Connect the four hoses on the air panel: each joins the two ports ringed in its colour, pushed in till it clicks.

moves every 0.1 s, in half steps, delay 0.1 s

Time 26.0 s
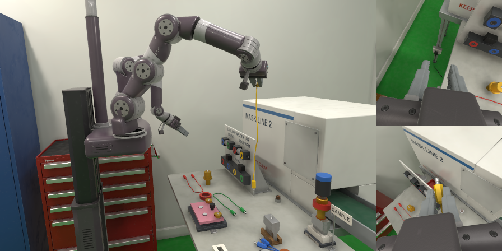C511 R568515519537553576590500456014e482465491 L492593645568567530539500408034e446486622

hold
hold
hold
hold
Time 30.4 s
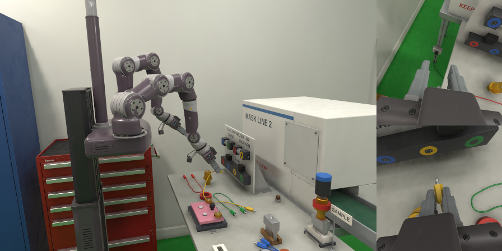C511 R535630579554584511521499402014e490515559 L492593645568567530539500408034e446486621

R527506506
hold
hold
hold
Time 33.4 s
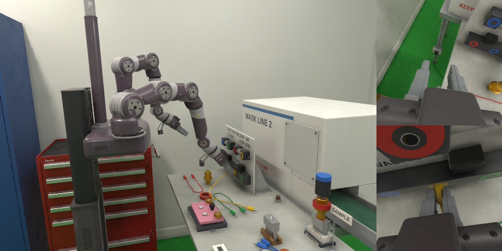C511 R551632584562578513520500402014e495524557 L491593645568567530539500408034e446486621

R497502498499500502500
hold
hold
hold
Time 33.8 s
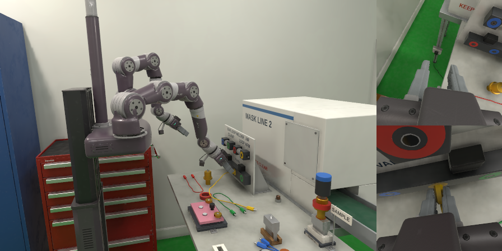C511 R551632584561578512520500402014e495524558 L492593645568567530539500408034e446486621

hold
R495502497
R495502497500500500519
hold
hold
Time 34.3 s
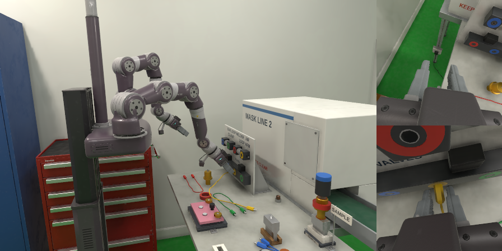C511 R551633583562578512520500402033e495524558 L492593645568567529539500408034e446486621

hold
R496496495502500501514
R485486490500502500500
R472478484500506500500
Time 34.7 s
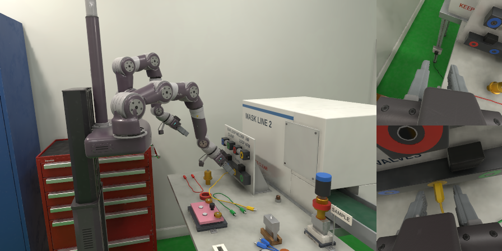C511 R551632583561578512520500402047e495524558 L492593645568567530539500408034e446486621

R466472468501514498500
R469474449499520497500
R481480426500526496500
R495492409499532494500
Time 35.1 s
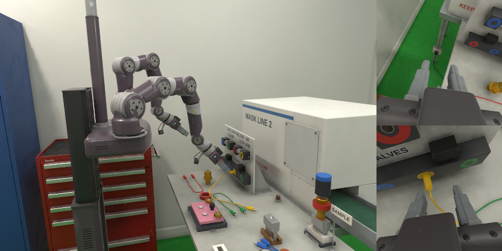C511 R544627576563577506509500400047e492517558 L492593645568567529539500408034e446486621

R509502394499538494500
R520508387499542494500
R524510385498544492500
R524512385498546492500
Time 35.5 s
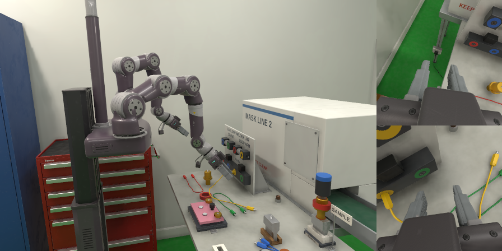C511 R547628554565575488482500402047e496517553 L492593645568567529539500408034e446486621

R524514385495548492500
R526518389495550492500
R526524400495548492500
R525528416494542494500
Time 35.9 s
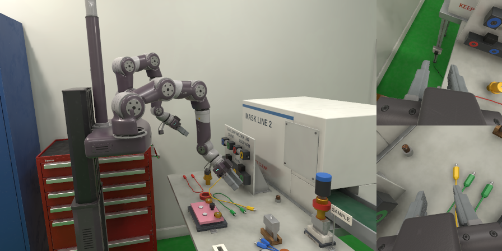C511 R552632531561571465450500414047e503522546 L492593645568567529539500408034e446486621

R521528442496532495500
R514526464498522496500
R506514483498512499500
R502504494
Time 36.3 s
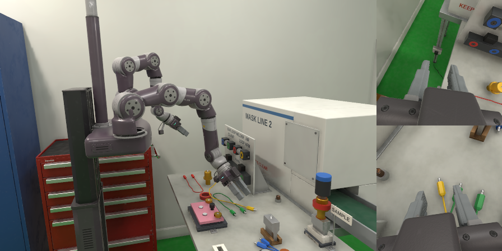C511 R556638520554569451433500426047e507531541 L492593645568567530539500408034e446486621

hold
hold
R504510493501496498480
R509522489501492498500
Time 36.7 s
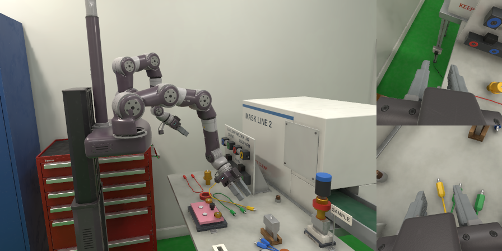C511 R557638520554568451432500426045e508532541 L492593645568567530539500408034e446486621

R512532484501492498500
R514536485501492498500
R512532489
R508522491500496500500
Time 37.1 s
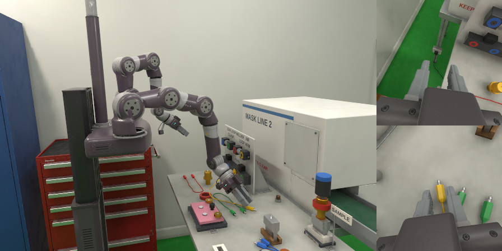C511 R560645517557568454436500423027e509538537 L492593645568567530539500408034e446486621

R504512493
R502508497502500501473
R499504497
hold
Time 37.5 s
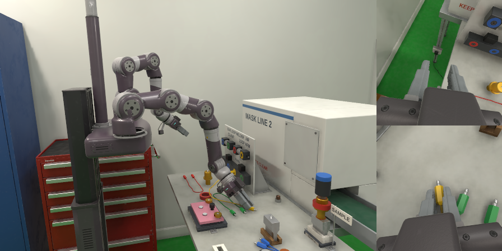C511 R561648516557568454437500422014e510542536 L492593645568567530539500408034e446486621

hold
R498498499500498500500
R493484503500494500500
R486466510500488500500
R479448522501480498500
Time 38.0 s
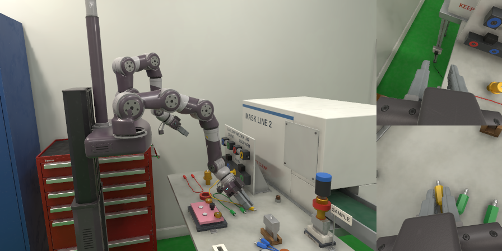C511 R561647517558568455439500421014e510541536 L492593645568567530539500408034e446486621

R472436537500470500500
R464430553500462500500
R458430566500456500500
R458430573500454500500
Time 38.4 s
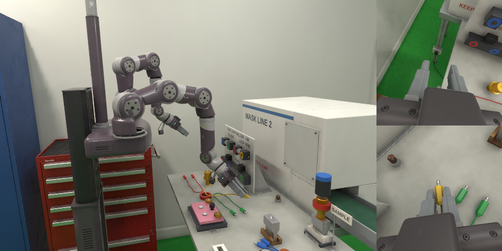C511 R555635524566568468456500410014e507527539 L492593645568567530539500408034e446486621

R461430572500456500500
R463428572500460500500
R463426572500462500500
R469426570502462501500
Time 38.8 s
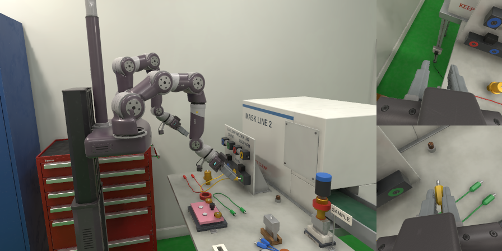C511 R547620540572568490486500401014e500512544 L492593645568567530539500408034e446486621

R477430569502464501500
R494440561500468500500
R508454550500472500500
R521470535501480498500
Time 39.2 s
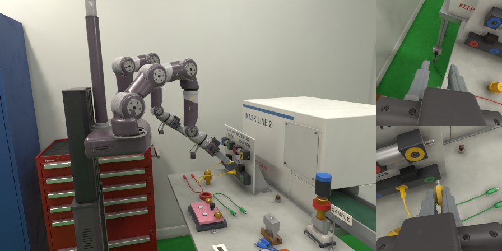C511 R542606554572569508511500401014e493498544 L492593645568567530539500408034e446486621

R526484519501488498500
R518494509500494500500
Re510496499
hold
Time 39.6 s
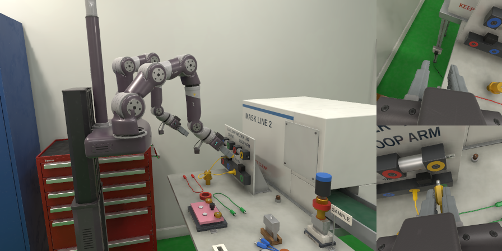C511 R547602559571568516522500402014e493495542 L492593645568567529539500408034e446486621

R498498496
hold
hold
hold
R507498500501498498500
